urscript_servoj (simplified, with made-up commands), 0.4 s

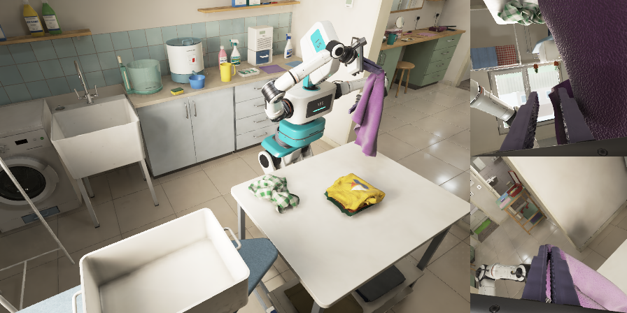R joints 143 37 -88 89 -41 56 43, 407 29 549, 33 84 -42, 55 -54 -64, 6. L joints 116 70 -102 132 -11 26 -65, 350 20 321, 9 -99 -14, 100 10 0, 31. Torso joints 261. Base. Camera 1058 -1193 952, -68 45 -57, 57 82 -3
right: servoj([2.4896, 0.6473, -1.5377, 1.5537, -0.7142, 0.9698, 0.7451])
right: rq_move(243)
left: servoj([2.0164, 1.2275, -1.7831, 2.2987, -0.1976, 0.4557, -1.1368])
left: rq_move(194)
set_torso([0.261])
set_base([0.000, 0.000, 0.0000])

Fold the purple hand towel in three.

right: servoj([2.4890, 0.6481, -1.5377, 1.5539, -0.7139, 0.9692, 0.7456])
right: rq_move(241)
set_base([0.000, 0.000, -0.0003])
